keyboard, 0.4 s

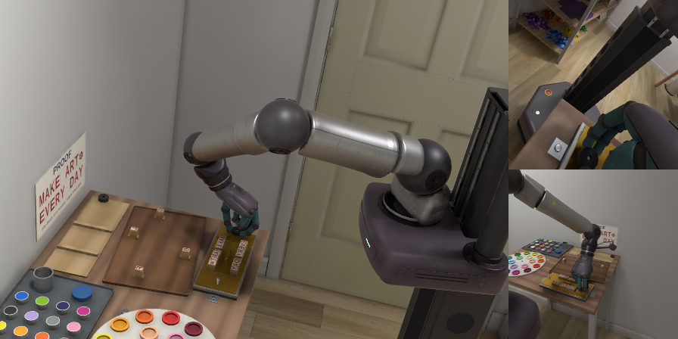R 98 969 1356, -1 100 1, 99 1 -17, 18, tips 14 29 124, 23 62 125, 6 62 125, -10 43 56, -22 42 51. Base. Camera 1005, 7 51 86, 99 -14 0

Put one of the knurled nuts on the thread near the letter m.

> e24 z5 thumb -3 -21 5 index 2 12 3 middle 0 8 1
